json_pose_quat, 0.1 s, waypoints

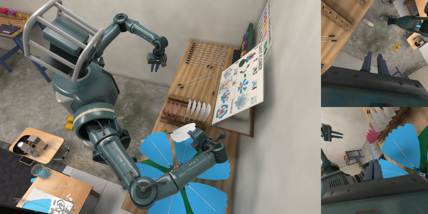R 429 -321 1109, -9 78 -62, 34 -56 -76, 2. L 412 182 1097, -20 16 -97, -96 15 22, 17. Base. Camera 180 -656 1877, 18 56 -81, 94 -34 -3
{"right": {"position": [0.429, -0.321, 1.109], "rotation": [0.437, -0.881, -0.176, -0.036], "gripper": 0.002}, "left": {"position": [0.412, 0.182, 1.097], "rotation": [0.027, 0.639, -0.758, -0.126], "gripper": 0.017}, "base": [0.000, 0.000, 0.000]}

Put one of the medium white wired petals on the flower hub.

{"right": {"position": [0.399, -0.378, 1.109], "rotation": [0.472, -0.871, -0.131, -0.031], "gripper": 0.000}, "left": {"position": [0.413, 0.182, 1.098], "rotation": [0.029, 0.643, -0.756, -0.121]}, "base": [0.000, 0.000, -0.001]}
